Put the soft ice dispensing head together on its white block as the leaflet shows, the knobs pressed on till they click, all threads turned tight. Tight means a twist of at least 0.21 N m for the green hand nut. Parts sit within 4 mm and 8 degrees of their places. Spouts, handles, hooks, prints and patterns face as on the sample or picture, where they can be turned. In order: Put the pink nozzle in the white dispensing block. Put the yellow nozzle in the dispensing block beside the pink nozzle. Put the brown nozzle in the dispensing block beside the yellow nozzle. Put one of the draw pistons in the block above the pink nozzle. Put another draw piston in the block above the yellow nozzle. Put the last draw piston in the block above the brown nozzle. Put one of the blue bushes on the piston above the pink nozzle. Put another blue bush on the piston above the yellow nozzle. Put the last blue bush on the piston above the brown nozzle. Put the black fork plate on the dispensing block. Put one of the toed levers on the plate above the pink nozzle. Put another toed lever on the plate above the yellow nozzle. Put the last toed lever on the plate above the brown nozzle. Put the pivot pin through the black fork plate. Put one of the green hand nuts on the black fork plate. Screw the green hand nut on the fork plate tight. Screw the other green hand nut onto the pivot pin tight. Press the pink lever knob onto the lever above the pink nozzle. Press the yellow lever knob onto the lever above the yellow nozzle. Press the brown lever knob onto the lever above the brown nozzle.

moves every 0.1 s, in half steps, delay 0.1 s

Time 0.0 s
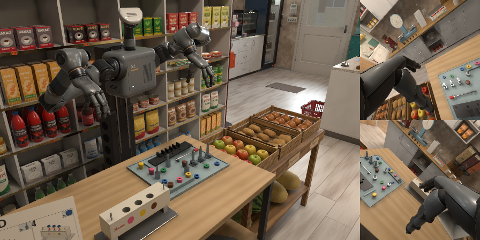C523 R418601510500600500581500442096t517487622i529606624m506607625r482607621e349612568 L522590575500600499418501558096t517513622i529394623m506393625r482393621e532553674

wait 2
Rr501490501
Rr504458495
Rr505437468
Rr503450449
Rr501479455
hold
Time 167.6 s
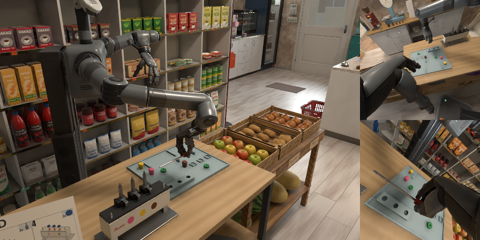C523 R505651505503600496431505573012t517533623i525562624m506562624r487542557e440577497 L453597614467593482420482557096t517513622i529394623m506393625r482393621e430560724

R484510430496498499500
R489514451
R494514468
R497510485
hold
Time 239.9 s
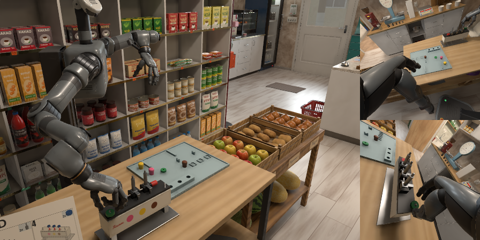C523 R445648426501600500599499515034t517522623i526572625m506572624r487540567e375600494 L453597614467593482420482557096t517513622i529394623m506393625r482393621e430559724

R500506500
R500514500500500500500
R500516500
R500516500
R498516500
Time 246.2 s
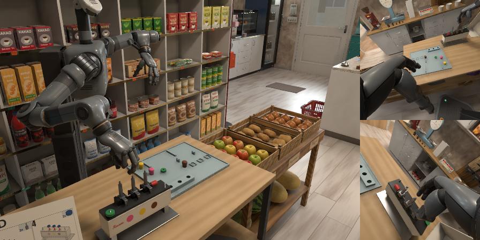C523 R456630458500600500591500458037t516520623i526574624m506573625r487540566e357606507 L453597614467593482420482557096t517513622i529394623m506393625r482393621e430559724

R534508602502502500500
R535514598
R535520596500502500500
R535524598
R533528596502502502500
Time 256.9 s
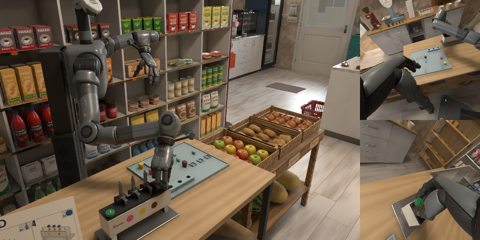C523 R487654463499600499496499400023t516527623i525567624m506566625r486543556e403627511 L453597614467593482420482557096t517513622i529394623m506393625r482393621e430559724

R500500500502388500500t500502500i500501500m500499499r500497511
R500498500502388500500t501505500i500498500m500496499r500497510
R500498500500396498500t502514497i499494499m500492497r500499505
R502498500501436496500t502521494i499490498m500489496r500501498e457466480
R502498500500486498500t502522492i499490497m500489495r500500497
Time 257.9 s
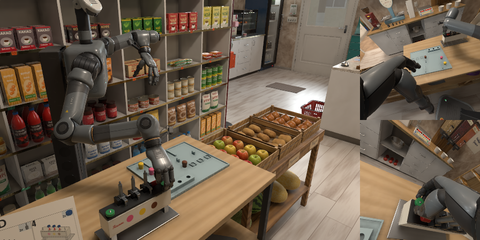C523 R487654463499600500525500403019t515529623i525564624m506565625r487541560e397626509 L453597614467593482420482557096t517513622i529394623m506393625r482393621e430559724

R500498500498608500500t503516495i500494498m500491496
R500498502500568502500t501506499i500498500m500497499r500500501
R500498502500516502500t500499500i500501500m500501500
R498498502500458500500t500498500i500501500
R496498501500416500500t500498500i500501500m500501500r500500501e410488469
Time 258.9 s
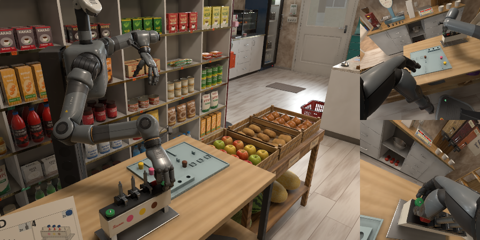C523 R487654463498600499563500423021t517529623i525566624m506566624r487541565e383618504 L453597614467593482420482557096t517513622i529394623m506393625r482393621e430559724

R500498498500486498500r500500497
R500498498500542498500m500488496r500500497
R500500498500588500500i499492497
R501500496500608500500t501521493r500501497e580540527
R500500498500614500500t501519493m500489495
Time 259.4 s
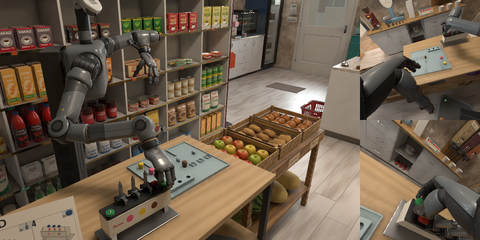C523 R487654463500600499543499410019t517530623i525565624m506566625r487541559e392624507 L453597614467593482420482557096t517513622i529394623m506393625r482393621e430559724

R500500498500614500500
R498498498500606502500t501515496i500495499m500491497r500501499
R498498500500566502500t500505499i500498500m500497500r500500501e568504515
R496498501498516502500t500499500i500501500m500501500
R496498501500456500500i500501500m500501500r500499501
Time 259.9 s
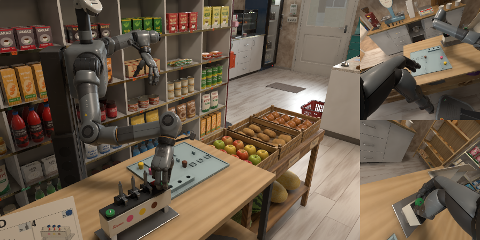C523 R487654462499600499465499407021t516529623i525565624m506567625r487542558e411628513 L454597614467593482420482557096t517513622i529394623m506393625r482393621e430559724

R496500501502412500500t500499500i500502500m500502500
R498500502500392500500t500498500i500502500m500502500e390476468
R500498500500386500500t500499500i500498500m500496499r500499508
R500498500500384500500t500505499i500498500m500496499
R500498500500392498500t501514497i500494499m500493498r500500504
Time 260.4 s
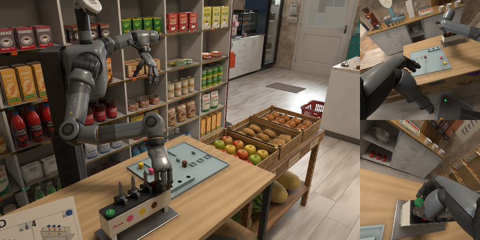C523 R486654463498600499546500411024t517526623i525567624m506566625r487540563e387621505 L453597614467593482420482557096t517513622i529394623m506393625r482393621e430559724

R500496502500432498500t502522493i499491497m500491496r500500497
Rt502523493i499490497m500491496r500500497
Ri499489497m500490496r500500497
Rr500500497
R502498500500506498500
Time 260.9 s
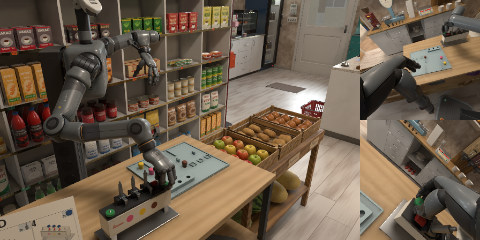C523 R486654463499600499577500436019t517529623i525565624m506565624r487540562e382617503 L453597614467593482420482557096t517513622i529394623m506393625r482393621e430559724

R502498500500544498500r500500497e523518510
R502498500500588500500
R502498498498608500500
R502498500498612500500r500501498
R502498500498614500500e611524528
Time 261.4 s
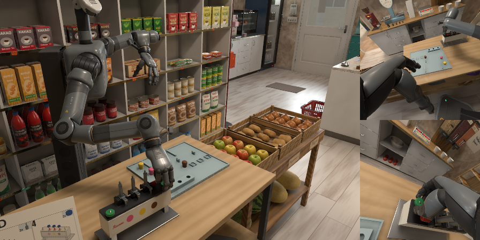C523 R487654463500600499524499403019t516529623i525565624m506565624r487541558e397626509 L453597614467593482420482557096t517513622i529394623m506393625r482393621e430559724

R502498500500606502500t503516495i499493498m500493497r500501499
R500498500500564502500t501505499i500497499m500497499r500500501
R500498502500514502500t500499500i500501500m500501500r500499501
R498498502500458500500t500498500i500501500r500499501
R498498500500414500500i500501500m500501500
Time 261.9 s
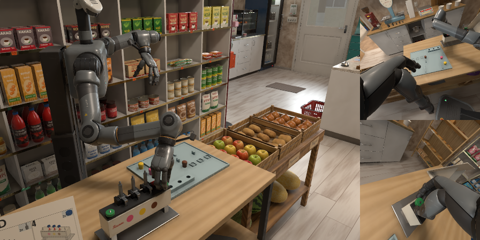C523 R487654463499600499470499405022t515528623i525567625m506567624r487541558e408627512 L453597614467593482420482557096t517513622i529394623m506393625r482393621e430559724

R498498500500392500500t500498500i500502500m500502500e390476466
R498500500500388500500t501504500i500499500m500499500r500500508
R500500500500388500500t502513497i499494499m500494498r500500506
R500498500500396498500t503521494i499489498m500490497r500501502e426452470
R500498500500434498500t502523492i499489497m500490496r500500497
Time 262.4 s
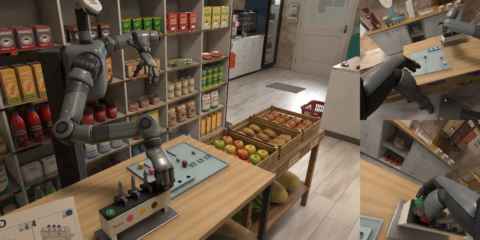C523 R487654463499600499563500422021t517529623i525566624m506566624r487540564e383618504 L453597614467593482420482557096t517513622i529394623m506393625r482393621e430559724

R500498498500484498500t502523492m500489496r500500497
R500498498500542500500i499490497r500500497
R502498498500588500500r500500497
R502500498500608500500r500501497
R500498498500612500500e597534528
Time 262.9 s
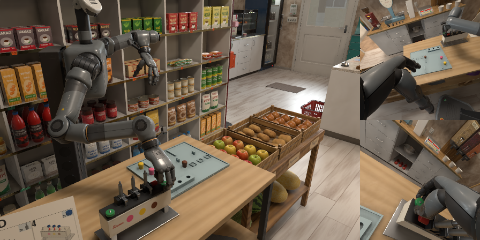C523 R487654463499600499534500406019t515530623i525565624m506566624r487541558e392624507 L453597614467593482420482557096t517513622i529394623m506393625r482393621e430559724

R500498498500614500500
R500498500498606500500t503516495i499493498m500492497r500501499
R498498502498564502500t501506499i500498499m500497499r500500499
R498498502500516502500t500499500i500501500m500501500r500499501
R498498502502458500500t500499500i500501500m500501500r500499501e455494482
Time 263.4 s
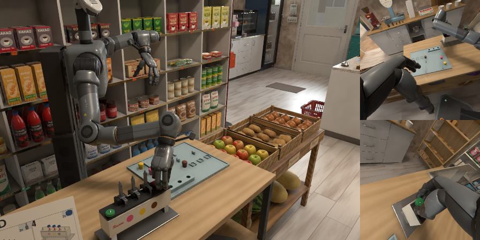C523 R487654463499600498466498406022t515529623i525566625m506567625r487542557e411628513 L454597614467593482420482557096t517513622i529394623m506393625r482393621e430559724

R496500499500414500500t500498500i500501500m500501500
R496500501500392500500t500498500i500502500m500502500
R498498500500388500500t501500500i500497500m500497500r500499509e396466469
R500498500500386500500t502505499i500497499m500497499
R502498500500394500500t502514497i499493498m500493498r500500504
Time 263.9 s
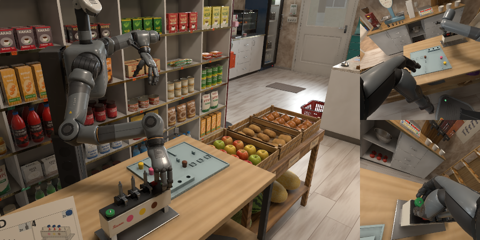C523 R486654463499600499546499411024t516526623i525567625m506567625r487540563e387621505 L453597614467593482420482557096t517513622i529394623m506393625r482393621e430559724

R500498500500434498500t502522493i499490497m500491496r500500497
R500498500501484496500t502523493r500500497
R502498498500542498500t501522493i499490497m500491497r500500497
R502498498500586500500r500500497e555536520
R502498498500608500500
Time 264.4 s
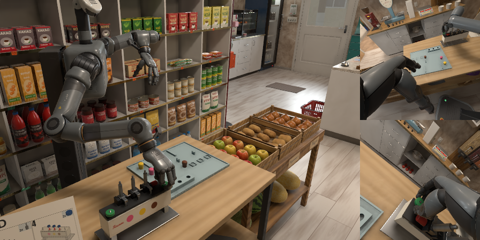C523 R486654463499600499553500415019t516530623i525565624m506565624r487540561e387621505 L453597614467593482420482557096t517513622i529394623m506393625r482393621e430559724

R502498498500614500500t503521493r500500497
R500498498498614500500
R500498500498606500500t503516495i499493498m500493497e609514528
R500498500500566502500t501505498i500497499m500497499r500500501
R498498502500516502500t500499500i500501500m500501500
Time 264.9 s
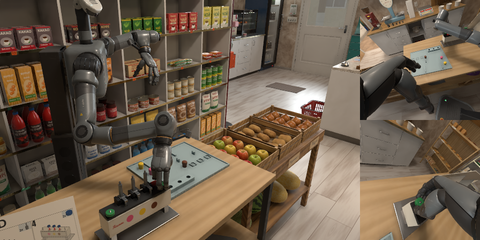C523 R487654463500600499468499405019t516530623i525565624m506566624r487540558e411627512 L453597614467593482420482557096t517513622i529394623m506393625r482393621e430559724

R498498502500458500500t500499500i500501500m500501500
R498498500500412500500t500498500i500502500m500502500
R498498500500392500500i500502500m500502500e390474466
R498498500500390500500t501500500i500499500m500500501r500500507
R498500502502388500500t501504500i500499500m500498500
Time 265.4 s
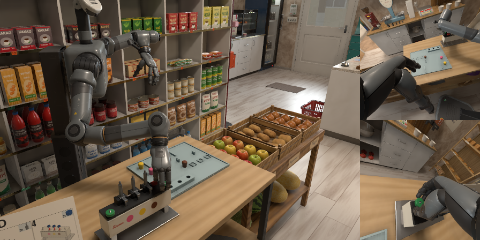C523 R487654463499600499527499404026t516526623i525568624m506569624r487540560e391623506 L453597614467593482420482557096t517513622i529394623m506393625r482393621e430559724

R500500500500394498500t502513497i500495499m500494498r500501503
R500498500500434498500t502521494i499491498m500490496r500500497
R500496498500476498500t502522493i499491498m500491496r500500497
Ri499490497m500490496r500500497
Rt501521493r500500497
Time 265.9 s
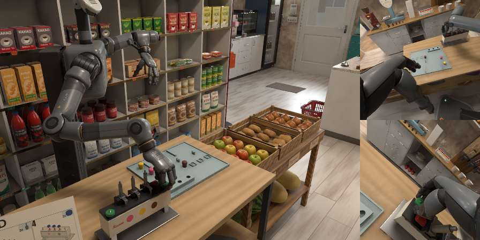C523 R486654463499600499577500436019t517530623i525565624m506566624r487540562e381617503 L453597614467593482420482557096t517513622i529394623m506393625r482393621e430559724

R502498498500508498500e502498498
R502498498500546500500m500491497r500500497
R502498498500588500500
R502498498498608500500
R500498498498612500500r500501499
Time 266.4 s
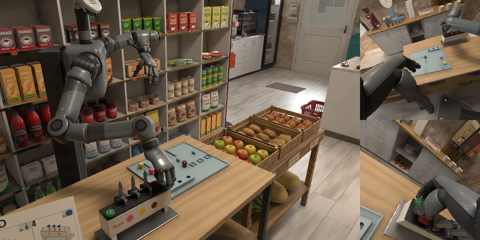C523 R487654463500600500543500410019t516530623i525565624m506566624r487540558e392623507 L453597614467593482420482557096t517513622i529394623m506393625r482393621e430559724

R500498498500614500500e609526528
R500498500500606500500t502516495i500494498m500492497
R498498500498566502500t501506498i500498499m500497499
R498498502500514502500t500499500i500501500m500501500r500499501
R498498502500456502500t500499500i500501500m500501500
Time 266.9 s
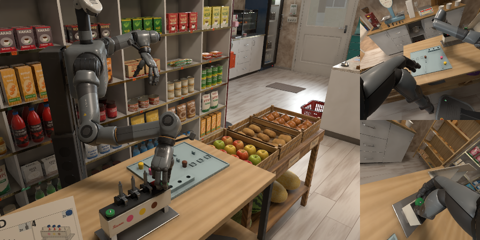C523 R487654463499600498465498406021t516529623i525566624m506567624r487541558e411627512 L454597614467593482420482557096t517513622i529394623m506393625r482393621e430559724

R496498499500414500500t500498500i500501500m500501500
R496498499500392500500t500498500i500501500m500501500e390474466
R498498500500386500500t501503500m500498500r500500508
R500500502502388500500t502513497i500496499m500494498r500500506
R500498500502394498500t502521494i499492498m500490496r500501501e426452470
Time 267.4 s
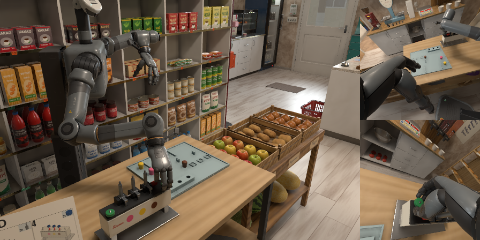C523 R486654463498600499546500411023t517528623i525567624m506567625r487540563e387620505 L453597614467593482420482557096t517513622i529394623m506393625r482393621e430559724

R502498500501434496500t502522493i499490498m500490496r500500497
R502498498501484496500r500500497
R502498498500542498500r500500497
R502500498500586500500
R502500498500606500500t502521493r500501497
